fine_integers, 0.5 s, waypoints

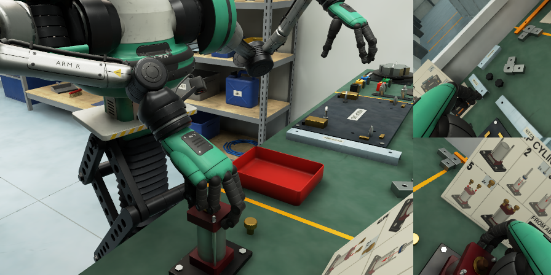R 438 -142 113, 0 0 -100, 98 22 0, 53, tips 15 10 125, 24 78 126, 6 78 126, -10 40 66, -22 39 59. L 315 447 258, 1 0 -100, -100 0 -1, 96, tips 15 12 123, 21 -106 124, 4 -106 125, -12 -107 122, -28 -104 102. Base. Camera 777 -443 435, -69 60 -40, 66 75 -2
43808,-14246,11327,-19631,-24467,-21,5258,1526,1021,12469,2360,7785,12564,612,7773,12551,-1003,4000,6570,-2160,3887,5924,31528,44698,25819,-22134,22199,-41,9600,1512,1204,12308,2108,-10569,12422,402,-10622,12529,-1249,-10689,12155,-2809,-10439,10221,0,0,0

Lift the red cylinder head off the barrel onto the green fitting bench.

43750,-14262,12872,-19631,-24468,-18,3561,1621,3507,12065,2259,6559,12349,629,6447,12239,-998,3996,6046,-2047,4012,5496,31515,44687,25827,-22133,22199,-43,9600,1512,1203,12308,2108,-10568,12423,402,-10622,12529,-1249,-10689,12155,-2809,-10439,10221,6,8,-2
